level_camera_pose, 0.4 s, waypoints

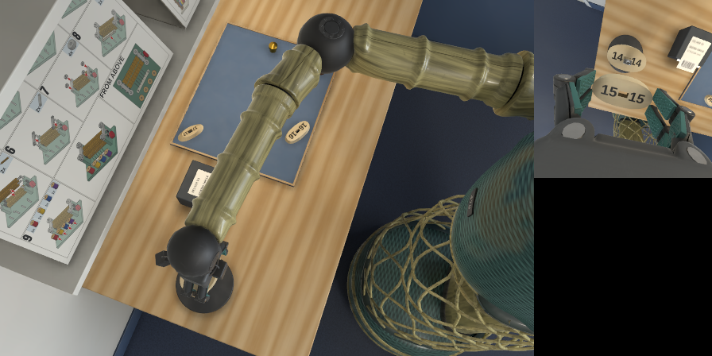R -128 1046 148, -1 100 -1, 35 1 94, 90. Base. Camera 1369, 0 95 32, 100 0 0
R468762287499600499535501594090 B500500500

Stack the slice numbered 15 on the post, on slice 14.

R468762286498600499535501594078
